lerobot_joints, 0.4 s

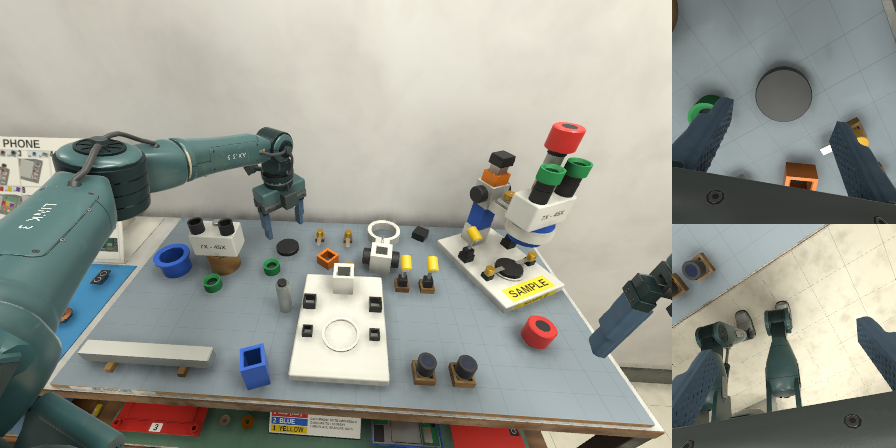R joints 110 57 -91 123 -73 97 -113, 358 -213 1063, 0 0 -100, 0 -100 0, 110. L joints 88 39 -103 53 -83 77 -102, 596 361 888, 1 1 -100, 90 -44 1, 78. Torso joints 393. Base. Head 22 38. Camera 110 32 1334, 74 29 -61, 37 -93 0
{"right_j1.pos": 109.6, "right_j2.pos": 57.3, "right_j3.pos": -91.3, "right_j4.pos": 123.3, "right_j5.pos": -72.7, "right_j6.pos": 96.8, "right_j7.pos": -113.0, "right_grip.pos": 100, "left_j1.pos": 88.4, "left_j2.pos": 39.0, "left_j3.pos": -103.2, "left_j4.pos": 53.2, "left_j5.pos": -83.1, "left_j6.pos": 77.3, "left_j7.pos": -102.4, "left_grip.pos": 71, "t1.pos": 393.0, "forward.pos": 0.0, "left.pos": 0.0, "turn_left.pos": 0.0, "pan.pos": 21.7, "tilt.pos": 37.5}

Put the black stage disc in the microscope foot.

{"right_j1.pos": 109.6, "right_j2.pos": 57.3, "right_j3.pos": -91.3, "right_j4.pos": 123.3, "right_j5.pos": -72.7, "right_j6.pos": 96.8, "right_j7.pos": -113.1, "right_grip.pos": 100, "left_j1.pos": 84.5, "left_j2.pos": 37.7, "left_j3.pos": -102.9, "left_j4.pos": 50.6, "left_j5.pos": -83.2, "left_j6.pos": 73.8, "left_j7.pos": -103.6, "left_grip.pos": 71, "t1.pos": 393.0, "forward.pos": -0.1, "left.pos": 0.0, "turn_left.pos": 0.0, "pan.pos": 21.7, "tilt.pos": 37.5}
